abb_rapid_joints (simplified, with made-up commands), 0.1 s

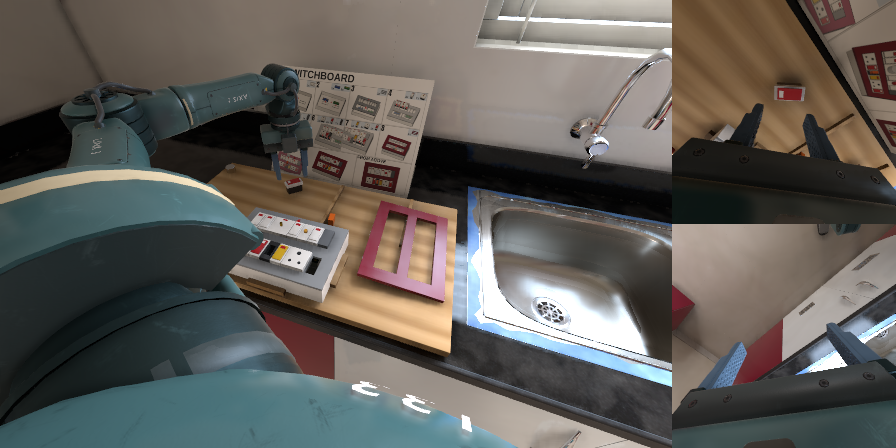R joints 116 2 85 76 65 100 99, 389 -545 300, 0 0 -100, 0 100 0, 110. L joints 80 84 -81 80 -91 89 60, 401 571 91, 0 -1 -100, 89 -45 0, 55. Torso joints 386. Base. Head 47 43. Camera 85 61 469, 49 54 -69, 74 -68 0
T_ROB_R: MoveAbsJ [116.0,1.6,84.7,76.4,65.5,99.9,98.6], v10, fine, tool0;
T_ROB_R: g_MoveTo 110.0;
T_ROB_L: MoveAbsJ [80.0,83.6,-80.9,80.4,-90.6,89.3,60.1], v10, fine, tool0;
T_ROB_L: g_MoveTo 54.9;
Set_torso [386.3];
Set_base [0.0,0.0,0.0];
Set_head [47.4,43.4];

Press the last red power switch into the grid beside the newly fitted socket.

T_ROB_R: MoveAbsJ [116.1,1.7,84.7,76.3,65.4,100.0,98.6], v10, fine, tool0;
T_ROB_L: MoveAbsJ [79.0,80.9,-81.4,74.6,-91.2,87.4,66.1], v300, fine, tool0;
Set_base [0.1,0.0,0.0];
Set_head [47.3,43.3];
